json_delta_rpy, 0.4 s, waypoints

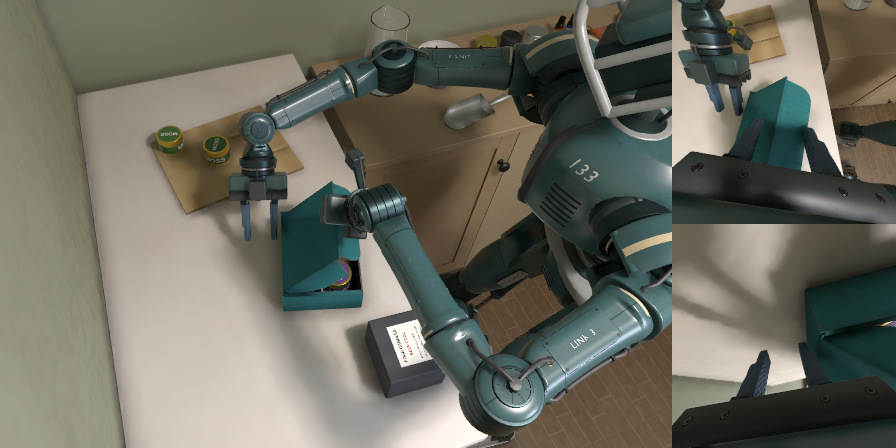R 630 -61 53, 2 62 -78, -100 3 0, 40. L 477 -18 161, 17 -57 -80, -98 0 -21, 56. Base. Camera 574 590 961, -9 -59 -80, -100 9 4

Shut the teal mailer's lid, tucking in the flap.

{"right": {"position": {"x": -8.6, "y": -2.9, "z": -0.2}, "rotation": {"roll": 0.0, "pitch": 0.0, "yaw": 0.6}}, "left": {"position": {"x": 3.0, "y": -0.5, "z": -6.0}, "rotation": {"roll": 0.0, "pitch": 0.0, "yaw": -0.5}}, "base": {"forward": 0.1, "left": -0.1, "turn_left": 0.0}}
